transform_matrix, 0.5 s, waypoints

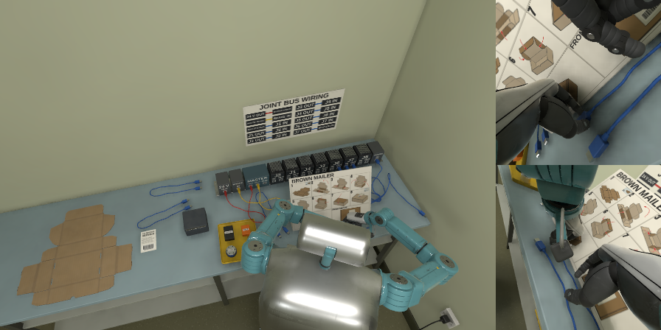R 452 -133 70, -7 4 -100, 47 88 0, 16, tips 15 25 124, 15 69 125, 6 43 74. L 425 7 17, -11 18 -98, -84 -55 0, 2, tips 15 -34 124, 16 -60 125, 6 -44 72. Base. Camera -372 87 1492, 60 21 -78, 28 -96 -5
right matrix: -0.880 0.470 -0.069 0.452 0.468 0.883 0.040 -0.133 0.080 0.003 -0.997 0.070; gripper: 0.016; thumb: 0.015 0.025 0.124; index: 0.015 0.069 0.125; middle: 0.006 0.043 0.074
left matrix: 0.535 -0.837 -0.114 0.425 -0.817 -0.547 0.181 0.007 -0.214 -0.004 -0.977 0.017; gripper: 0.002; thumb: 0.015 -0.034 0.124; index: 0.016 -0.060 0.125; middle: 0.006 -0.044 0.072
base: 0.000 0.000 0.000

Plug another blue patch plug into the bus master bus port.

right matrix: -0.880 0.470 -0.069 0.452 0.468 0.883 0.040 -0.133 0.079 0.003 -0.997 0.092
left matrix: 0.500 -0.861 -0.099 0.426 -0.844 -0.509 0.167 0.005 -0.194 0.000 -0.981 0.047; gripper: 0.000; thumb: 0.017 -0.051 0.118; index: 0.019 -0.044 0.118; middle: 0.006 -0.044 0.066
